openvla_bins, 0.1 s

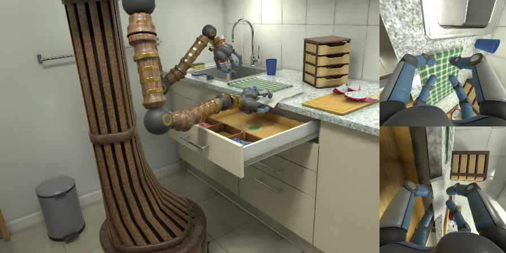R 392 -139 1680, 85 -9 53, 42 -50 -76, 37, tips 0 -31 176, 26 0 175, 0 25 175, -25 0 175. L 266 -358 2007, 55 62 56, 9 -71 70, 55, tips 0 37 179, 37 0 179, 0 -38 179, -38 0 179. Base. Camera 1413, -8 -93 -35

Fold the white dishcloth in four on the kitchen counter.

128 127 127 128 128 128 50 128 129 128 127 128 128 128 127 128 129 128 128 128 128 128 128 128 128 72 128 128 128 128 128 128 128 128 128 128 128 128 128 128 128
